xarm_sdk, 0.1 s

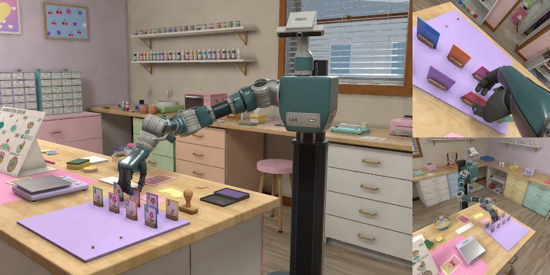R 676 -371 65, 1 0 -100, 97 -25 1, 22, tips 15 28 124, 24 65 125, 6 66 125, -10 40 66, -22 39 60. Base. Camera 1744 473 459, -87 -47 -16, -48 88 0
arm.set_servo_cartesian([676.2, -371.2, 64.7, 179.7, -0.2, 75.3])
arm.set_gripper_position(199)
arm.move_thumb(15.3, 28.1, 123.9)
arm.move_index(23.8, 65.4, 125.2)
arm.move_middle(6.5, 65.7, 125.0)
arm.move_ring(-9.6, 40.4, 66.3)
arm.move_little(-21.5, 38.8, 59.8)
base.move(0.0, 0.0, 0.0)

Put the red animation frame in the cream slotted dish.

arm.set_servo_cartesian([676.3, -371.2, 64.7, 179.7, -0.2, 75.3])
arm.set_gripper_position(148)
arm.move_thumb(15.2, 30.5, 123.9)
arm.move_index(23.8, 61.5, 125.2)
arm.move_middle(6.5, 61.7, 125.0)
arm.move_ring(-9.6, 40.5, 65.6)
arm.move_little(-21.4, 38.8, 59.1)
base.move(-0.1, 0.0, 0.0)
